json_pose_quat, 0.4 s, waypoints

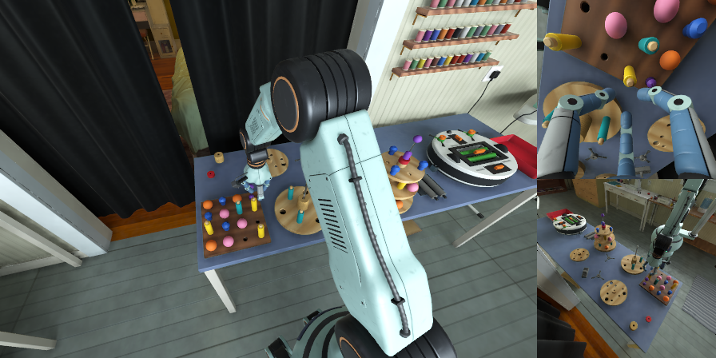R 494 -54 116, 1 0 -100, 95 -30 1, 36, tips 0 -26 147, 22 13 146, -22 13 146. Base. Camera 40 170 745, 58 -34 -74, -51 -86 0
{"arm": {"position": [0.494, -0.054, 0.116], "rotation": [0.003, 0.806, 0.592, 0.001], "gripper": 0.036, "thumb": [0.000, -0.026, 0.147], "index": [0.022, 0.013, 0.146], "middle": [-0.022, 0.013, 0.146]}, "base": [0.000, 0.000, 0.000]}

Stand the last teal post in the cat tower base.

{"arm": {"position": [0.512, 0.024, 0.105], "rotation": [0.002, 0.796, 0.606, 0.000], "thumb": [0.000, -0.026, 0.146], "middle": [-0.023, 0.013, 0.146]}}
